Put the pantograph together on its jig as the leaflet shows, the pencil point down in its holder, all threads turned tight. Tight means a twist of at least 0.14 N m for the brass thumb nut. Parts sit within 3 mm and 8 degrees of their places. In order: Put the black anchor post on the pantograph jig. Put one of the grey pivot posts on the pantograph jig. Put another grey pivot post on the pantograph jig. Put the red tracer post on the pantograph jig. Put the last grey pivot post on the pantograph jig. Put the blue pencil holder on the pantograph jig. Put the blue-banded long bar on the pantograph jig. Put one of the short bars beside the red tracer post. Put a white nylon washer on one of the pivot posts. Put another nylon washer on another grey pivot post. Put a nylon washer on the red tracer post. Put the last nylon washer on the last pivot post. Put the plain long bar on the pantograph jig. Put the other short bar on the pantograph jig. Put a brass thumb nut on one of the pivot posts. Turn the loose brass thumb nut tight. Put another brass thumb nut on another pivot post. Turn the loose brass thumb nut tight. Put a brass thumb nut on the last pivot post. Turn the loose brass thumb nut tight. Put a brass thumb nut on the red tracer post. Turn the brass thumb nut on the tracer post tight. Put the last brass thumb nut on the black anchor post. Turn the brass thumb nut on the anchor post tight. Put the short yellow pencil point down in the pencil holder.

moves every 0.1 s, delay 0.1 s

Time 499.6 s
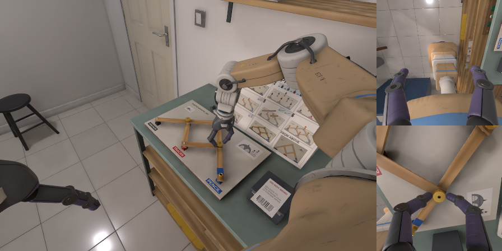C542 R531644378500600500588500547024t500479645i500520646e561542344 L446574268500600499576500565126t500575646i500426647e410498228 E460542

Rt500501500i500497499
Rt500503499i500493498
R500498498500504500500t500504498i500491497
R500498498500524500500
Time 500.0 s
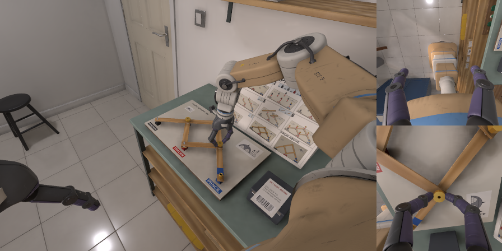C542 R531644378500600500589500546021t500481645i500518646e561543344 L446574268500600499576500565126t500575646i500426647e410498228 E460542

R500498498500546500500t500506498i500492497
R500498498500557500500
R500498498500559500500
R500498498500560500500
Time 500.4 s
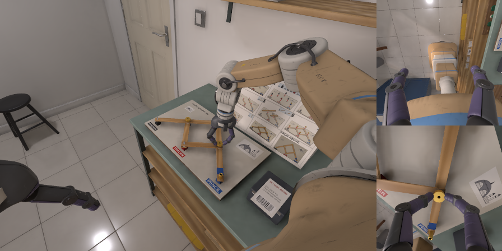C542 R531644378500600500599500483019t500481645i500518646e563546344 L446574268500600499576500565126t500575646i500426647e410498228 E460542

R500498498501559500500
R500498498500560500500
R500498498500559500500
R499498498500559500500
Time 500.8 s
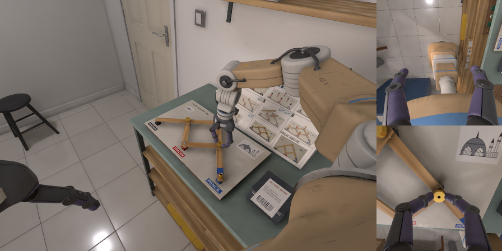C542 R531644378500600500552500415019t500481645i500518646e564549343 L446574268500600499576500565126t500575646i500426647e410498228 E460542

R499498498500560500500
R500498498500559500500
R500498498500560500500
R500498498500559500500
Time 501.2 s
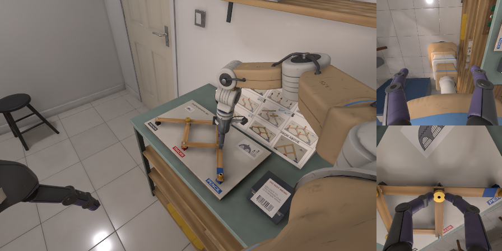C542 R531644378500600500469500405019t500481645i500518646e565552343 L446574268500600499576500565126t500575646i500426647e410498228 E460542

R500498498500561500500e497504500
R500498498500559500500
R499498499500559500500
R500498498500560500500
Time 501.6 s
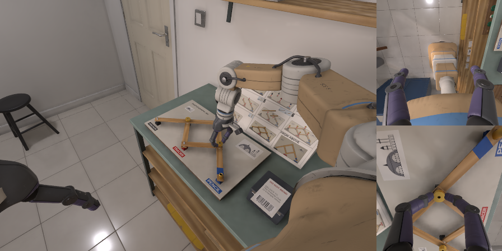C542 R531644378500600500408500462019t500481645i500518646e565554342 L446574268500600499576500565126t500575646i500426647e410498228 E460542

R500498498500560500500
R500498498500559500500e497501500
R499498498500560501500
R500498499501559501500e499498501
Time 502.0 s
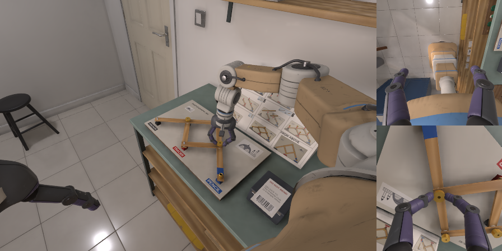C542 R531644378500600500411500545019t500481645i500518646e565555342 L446573268500600499576500565126t500575646i500426647e410498228 E460542

R501499498500560500500
R500498498500560500500e496500501
R500498498500559500500
R500498499500560500500
